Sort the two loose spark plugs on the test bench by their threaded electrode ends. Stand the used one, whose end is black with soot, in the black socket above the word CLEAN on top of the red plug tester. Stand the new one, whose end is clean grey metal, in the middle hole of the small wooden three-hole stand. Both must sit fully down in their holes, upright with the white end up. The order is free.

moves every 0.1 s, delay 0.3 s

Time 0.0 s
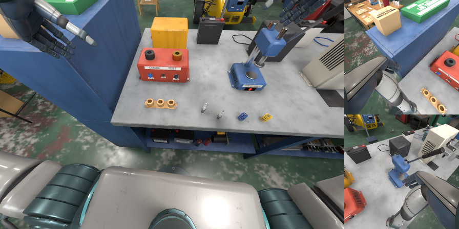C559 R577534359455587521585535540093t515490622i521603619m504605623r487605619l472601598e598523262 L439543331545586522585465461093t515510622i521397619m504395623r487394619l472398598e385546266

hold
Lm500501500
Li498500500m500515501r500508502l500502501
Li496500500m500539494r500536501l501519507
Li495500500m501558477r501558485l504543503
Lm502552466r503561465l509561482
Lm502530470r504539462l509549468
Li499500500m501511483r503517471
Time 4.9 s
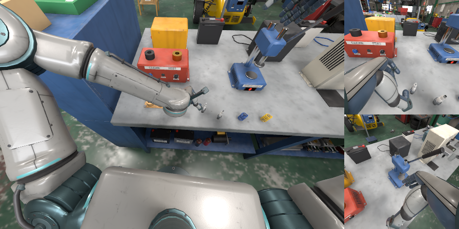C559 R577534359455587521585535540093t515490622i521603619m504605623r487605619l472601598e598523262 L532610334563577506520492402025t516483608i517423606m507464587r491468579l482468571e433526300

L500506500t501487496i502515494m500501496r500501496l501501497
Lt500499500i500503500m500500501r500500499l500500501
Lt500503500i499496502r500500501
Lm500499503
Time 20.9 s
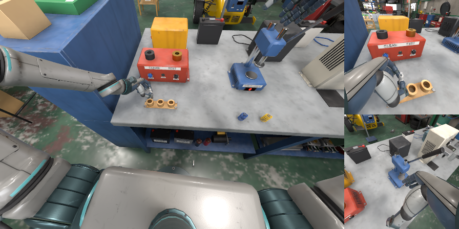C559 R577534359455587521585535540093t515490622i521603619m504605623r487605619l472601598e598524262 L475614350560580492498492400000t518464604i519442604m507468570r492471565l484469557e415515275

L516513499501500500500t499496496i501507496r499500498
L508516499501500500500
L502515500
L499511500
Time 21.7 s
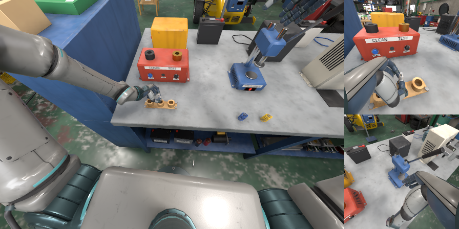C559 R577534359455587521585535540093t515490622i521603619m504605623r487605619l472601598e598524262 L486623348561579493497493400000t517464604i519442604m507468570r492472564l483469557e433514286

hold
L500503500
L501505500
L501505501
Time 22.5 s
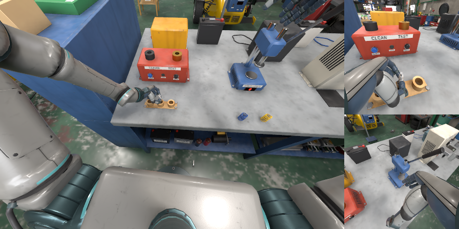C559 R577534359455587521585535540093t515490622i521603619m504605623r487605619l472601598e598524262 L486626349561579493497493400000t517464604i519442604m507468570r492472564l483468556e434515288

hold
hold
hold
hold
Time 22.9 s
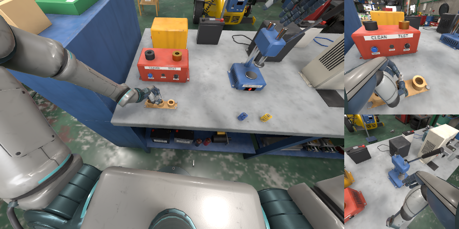C559 R577534359455587521585535540093t515490622i521603619m504605623r487605619l472601598e598524263 L486626349561579493497494400000t517464604i519442604m507468570r492472564l483468556e435515289

hold
L500499500
L500498500
L500498499
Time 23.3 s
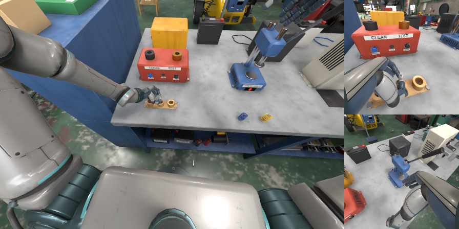C559 R577534359455587521585535540093t515490622i521603619m504605623r487605619l472601598e598524263 L486626349561579493497493400000t517464604i519442604m507468570r492472564l483468556e435515288

L500499497
hold
hold
hold
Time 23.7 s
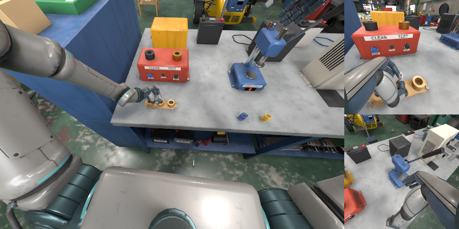C559 R577534359455587521585535540093t515490622i521603619m504605623r487605619l472601598e598524262 L486626348561579493497493400000t517464604i519442604m507468570r492472564l483468556e435515288

L500502500
L501504500
L501505500
L501505500
L500506501
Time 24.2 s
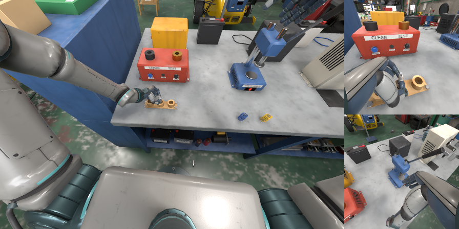C559 R577534359455587521585535540093t515490622i521603619m504605623r487605619l472601598e598524262 L486626348561579493497493400000t517464604i519442604m507468570r492472564l483468556e435515288

L499506500
L500499499
hold
hold
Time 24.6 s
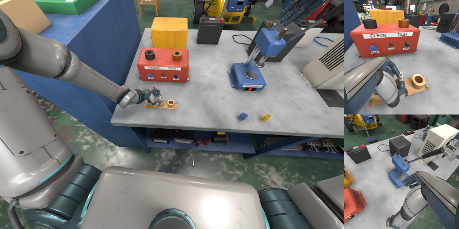C559 R577534359455587521585535540093t515490622i521603619m504605623r487605619l472601598e598524262 L486628348561579493497493400000t517464604i519442604m507468570r492472564l483468556e436516290

hold
hold
hold
hold
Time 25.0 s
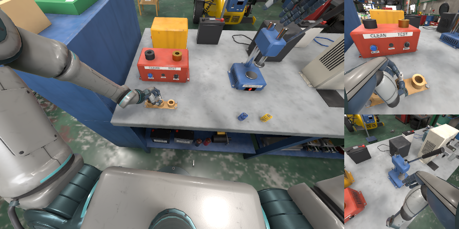C559 R577534359455587521585535540093t515490622i521603619m504605623r487605619l472601598e598524262 L486628348561579493497493400000t517464604i519442604m507468570r492472564l483468556e436516289

Ri498500500m500490501r500496501
Ri497500500m500468497r500473503l501488505
Ri495500500m501443480r501445490l504462505
Rm502447469r503438468l508441489
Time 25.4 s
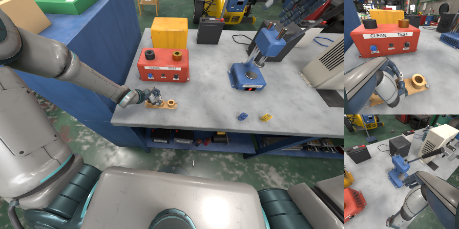C559 R577534359455587521585535540093t515490622i521603619m504605623r487605619l472601598e598524262 L486628348561579493497493400000t517464604i519442604m507468570r492472564l483468556e436516289

Rm501466472r504454457l509446470
Rr503479471l507469472
Rm501494492r501493484l504489480
Rm501496494r500499495
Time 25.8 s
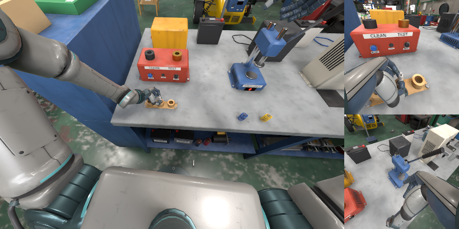C559 R577534359455587521585535540070t515490622i517603619m505546601r489544603l476553599e598524262 L486628348561579493497493400000t517464604i519442604m507468570r492472564l483468556e436516289

R502502498t500510500i499492502r500499496l502498494 Lt500498498i501504498r500500499
R508508494501502499500t500512500i499489503m500499497 Lt500499500i500501500r500500499l500501500
R515514489503504498500t500511500 L500500500t500502500i500498500r499500500l500500499
R522520484504506497500t500509497i500493501 Lt500504500i499497500r499500500l500499500
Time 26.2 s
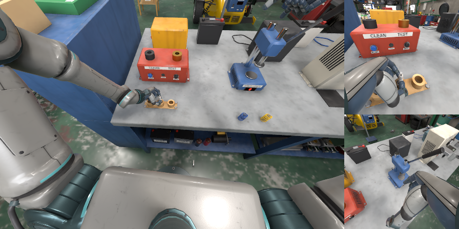C559 R577535359455587521585535540065t515490622i516603619m506537589r491532579l481533573e598524262 L486628348561579493497493400000t517464604i519442604m507468570r492472564l483468556e436516289

R527524481504507497500t500511489i500491494 L497498500t500507500i499492501m500500503r500500502l500500502
R531529478505508496500t500511487i501487484 L490492502t500508501i499492501r500499505l501502506
R533533475505509496500t501510488i501489484e531536472 L482485500500501499500t500504500i499495500m500498510r500499505l500500506
R533533474505509496500t502511491i502491489e530546476 L475480492t501501500i500499500m500498509r500499504l499499507
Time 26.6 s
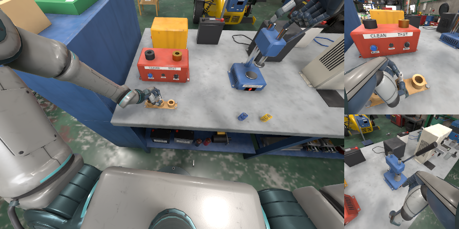C559 R585541354459587528588530536044t515505621i515591622m506536587r491531578l482532571e605527256 L486628348561579493497493400000t517466604i518439604m507468570r491472565l483468556e436516289

R534533474506509495500t501508496i500497499e526551478 L471480482500503498500m500497509r500498506l500499505
R535534474506509495500t500508498i501493497m500499498r500500498l501500499e521551476 L472484470500508495500l500500503e459499463
R535534474505509495500t500503499i500496499m500501500r500500499l501501500e515551475 L472489461499511493500m500499503r500498504l500500505e477496467
R535534475505510495500t501509497i502489495m500499498r500500498l501500499 L471492457498512493500m500499503r500499504l500499506e504488477
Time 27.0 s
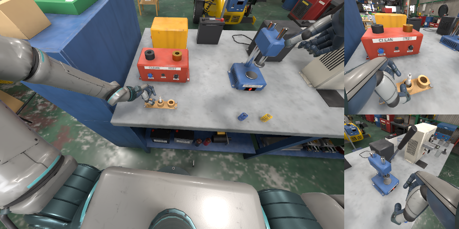C559 R597553345467586538593523528025t516517607i516578606m506536587r491531578l482532570e618542244 L479622347561579493497494400007t517472604i518432605m507467578r492471570l482469562e426514282

R536534475505510496500t500498499i500498500m500501501r500500501l500500501 L469494458498512494500e522484489
R536535475505510496500t500502499i501495499m500499500r500500499l501500500 L466494460499511494500m500499503e523487496
R535536475505510495500t500497500i499503502m500501502r500500501l500501501 L464495461499510494500e515493499
R534535475505510495500 L464496461499509495500e513496504
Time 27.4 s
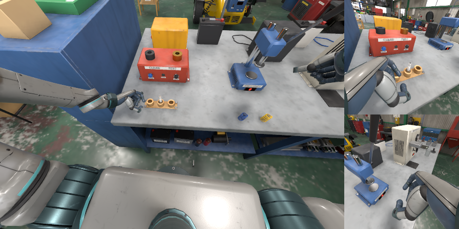C559 R615569333481584551598513515011t517527604i518569604m506536585r491531577l482532570e625565233 L465616330567573483481494402007t518471604i518433605m507465584r492469577l482468569e416512269

R533534474505509495500m500501501 L466497459499508496500e516498511
R532535472505509495500 L469497457499508496500e516500518
R532536470505510496500 L471497457499508496500e513505523
R529535470503510497500 L470497459499509495500e507510528
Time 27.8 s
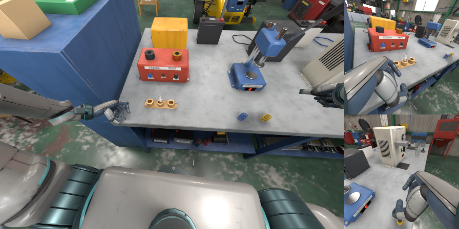C559 R630584322494580560600506502014t517525604i517571605m506536587r491531578l481533570e622588220 L450613313569567474469496405008t518471604i518433605m507464586r492468578l482468570e424508267

R525535469500509498500l501500500 L470497461498509495500e501514530
R523535468495508500500 L470497466499509495500e492514522
R522535466492508502500 L473497471499509495500e484512511
R521534465491508503500 L477497475499508496500e482510504
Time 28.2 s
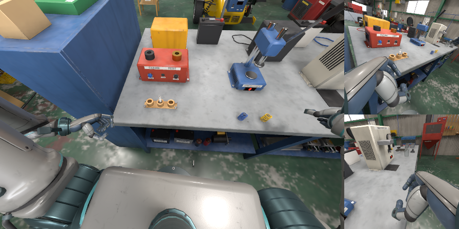C559 R643599309506576565599501489015t517524604i517571605m506537587r491531578l481533570e611606207 L437611294570563466458497409008t518471604i518433605m507464586r492468578l482468570e428509275

R518534464491508504500e488493477 L480498480499507496500e484508501
R516534463490508503500e491481472 L483499485499506497500e486507500
R514534461490508503500e493473471 L488499490500504498500e491505500
R512533461491508503500e494469473 L494499495
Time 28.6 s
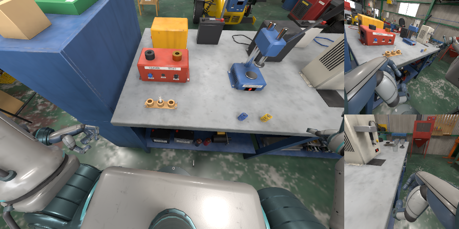C559 R652615294511583555597502477015t517524604i517571605m506537587r491531578l482533570e601611197 L426610282570558457448499414008t518471604i518433605m507464586r492468578l482468570e423514281

R511534460491508503500e495467477
R510534460491508503500e497465482
R509533460491508503500e498464484
R508534461491508503500e503464492
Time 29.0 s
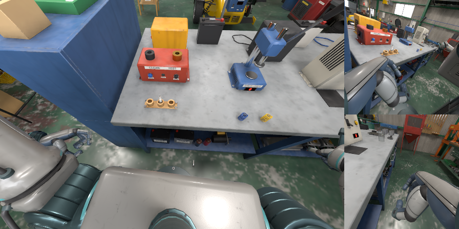C559 R658629276513590542594503465015t517524604i517571605m506537587r491531578l482533570e598601185 L422609278569556454445501417008t518471604i518433605m507464586r492468578l482468570e419516281

R504536462490508504500e505468496
R498538465491508504500e507473501
R490539471492505502500e506479502
R478540481496499501500e505478502
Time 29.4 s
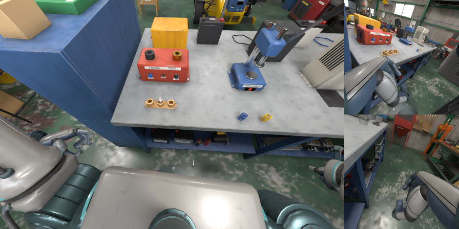C559 R662645258513595528589502454015t517524604i517571605m506537587r491531578l482533570e597586178 L422610279569556454444501417008t518471604i518433605m507464586r492468578l482468570e419516281

R466536492499495500500e505481503
R458530503500493500500
R455523514501492500500
R454518521501492500500
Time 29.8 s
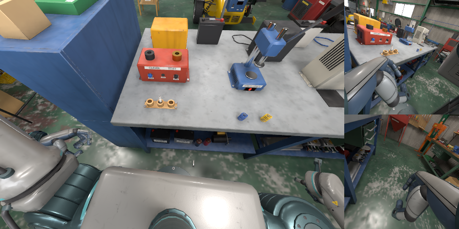C559 R655662247510598519587500451015t517524604i517571605m506537587r491531579l482533570e599576178 L422610279569556454444501417008t518471604i518433605m507464586r492468578l482468570e419516281

R454515524501493500500
R454513526501493500500e520510522
R454512526501492500500
R454512527501492500500
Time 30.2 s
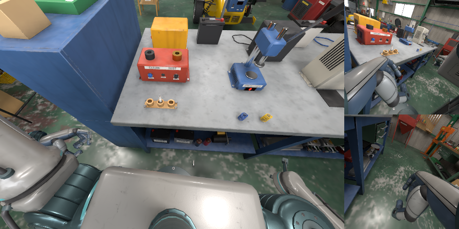C559 R635671254509597521592500461015t517524604i517571605m506537587r491531578l482533570e603574182 L422609279569556454444501417008t518471604i518433605m507464586r492468578l482468570e419516281

R456512525501493500500
R459510523501493500500
R464509521501494500500
R470508518500495500500
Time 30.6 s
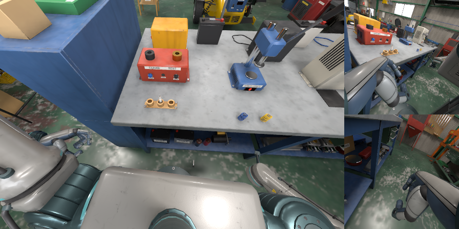C559 R615677265507597524596500472015t517524604i517571605m506537587r491531578l482533570e614579195 L422610279569556454444501417008t518471604i518433605m507464586r492468578l482468570e419516281

R476506514500495500500
R481505511
R485504508500498501500
R492502504
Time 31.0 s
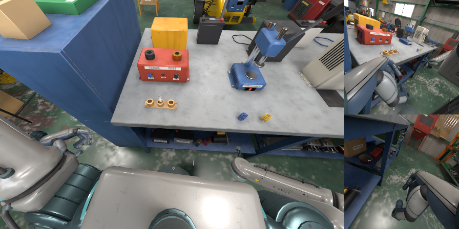C559 R601680274506597526598499480015t517524604i517571605m506537587r491531578l482533570e624580224 L422610279569556454444501417008t518471604i518433605m507464586r492468578l482468570e419516281

hold
R500500500
hold
hold
